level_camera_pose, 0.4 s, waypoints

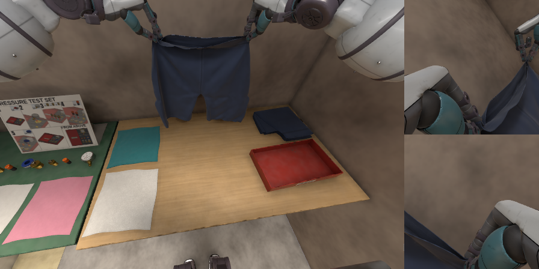R 178 158 637, -22 81 54, -30 -58 76, 0, tips 19 47 153, 25 64 155, 9 55 78. L -174 157 619, 42 80 42, -57 59 -56, 0, tips 20 -47 154, 31 -64 155, 6 -61 154. Base. Camera 695, 0 77 64, 100 0 0
R544540409478581554470442576000t500500500i500500500m500500500 L457539405542580542443559444000t500500500i500500500m500500500 B500500500

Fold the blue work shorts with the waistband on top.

R544540411479582553470443576000t505531487i506469485 L456540407542581542442559443000t505467486i497523489m501509495
